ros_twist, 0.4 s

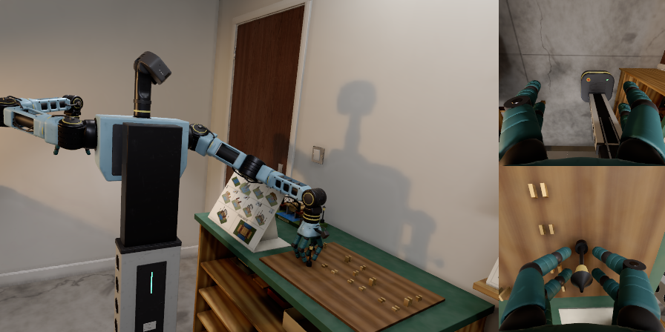R -410 -494 40, 0 0 -100, 1 100 0, 29, tips 18 -22 131, 19 23 131, -19 23 131, -19 -23 131. L 448 208 280, 0 0 -100, 0 -100 0, 112, tips 19 66 131, 19 -66 131, -19 -66 131, -19 66 131. Base. Camera -1277 325 567, 84 -52 -18, -51 -85 9

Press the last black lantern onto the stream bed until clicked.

right_twist: {linear: {x: 0.000, y: -0.001, z: -0.002}, angular: {x: 0.00, y: 0.00, z: 0.00}}
right_gripper: {position: 0.014}
right_thumb: {thumb_x: 0.000, thumb_y: 0.021, thumb_z: 0.000}
right_index: {index_x: 0.000, index_y: -0.022, index_z: 0.000}
right_middle: {middle_x: 0.000, middle_y: -0.022, middle_z: 0.000}
right_ring: {ring_x: 0.000, ring_y: 0.020, ring_z: 0.000}
left_twist: {linear: {x: 0.000, y: 0.000, z: 0.000}, angular: {x: 0.00, y: 0.00, z: 0.00}}
left_gripper: {position: 0.112}
left_thumb: {thumb_x: 0.000, thumb_y: 0.000, thumb_z: 0.000}
left_index: {index_x: 0.000, index_y: 0.000, index_z: 0.000}
left_middle: {middle_x: 0.000, middle_y: 0.000, middle_z: 0.000}
left_ring: {ring_x: 0.000, ring_y: 0.000, ring_z: 0.000}
cmd_vel: {linear: {x: 0.000, y: 0.000}, angular: {z: 0.000}}
